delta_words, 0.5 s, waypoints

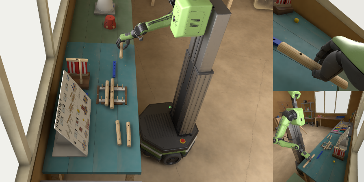R 9 1419 1798, -21 98 -1, -98 -21 -1, 19, tips 16 30 124, 23 64 125, 7 64 125, -10 42 56. Base. Camera 1482, 6 72 69, 100 -8 0

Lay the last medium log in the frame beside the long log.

R right 44 up 53 away 108 cw 33 tipright 9 close 14t501512497i499495499m500494498r500500500 B500500500
